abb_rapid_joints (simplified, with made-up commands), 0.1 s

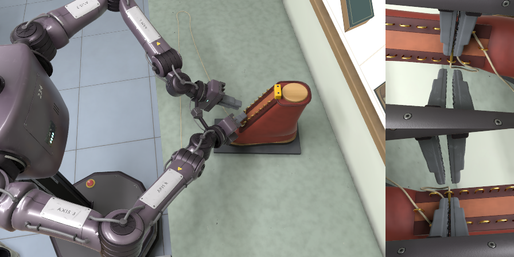R joints 81 21 -111 81 6 -16 22, 665 106 140, 66 67 -34, 49 -4 87, 2. L joints 88 49 -110 106 -15 -47 23, 651 148 150, 87 -9 -49, -49 4 -87, 7. Torso joints 712. Base. Camera 565 -500 1103, -5 51 -86, 100 -3 -8
T_ROB_R: MoveAbsJ [80.9,21.0,-111.0,80.6,6.1,-15.5,22.3], v10, fine, tool0;
T_ROB_R: g_MoveTo 1.9;
T_ROB_L: MoveAbsJ [87.9,48.9,-109.9,106.1,-14.8,-46.6,22.6], v10, fine, tool0;
T_ROB_L: g_MoveTo 7.4;
Set_torso [712.5];
Set_base [0.0,0.0,0.0];

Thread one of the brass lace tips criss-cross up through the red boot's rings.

T_ROB_R: MoveAbsJ [81.7,20.2,-109.1,84.9,0.1,-28.6,24.5], v200, fine, tool0;
T_ROB_R: g_MoveTo 0.0;
T_ROB_L: MoveAbsJ [87.9,49.3,-110.3,106.2,-13.6,-45.8,21.9], v20, fine, tool0;
T_ROB_L: g_MoveTo 16.4;
Set_base [0.1,0.0,0.0];
